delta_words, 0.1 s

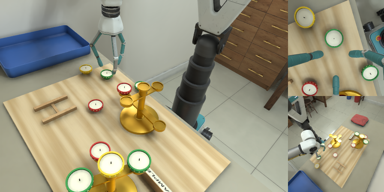R -79 474 683, 0 100 0, 99 0 -15, 64, tips 0 -38 199, 33 19 199, -34 19 199. Base. Camera 572, 7 67 74, 99 -11 0

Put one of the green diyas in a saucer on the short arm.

R left 19 down 32 away 36 ccw 7 open 1t500500500i500500500m500500500 B500500500
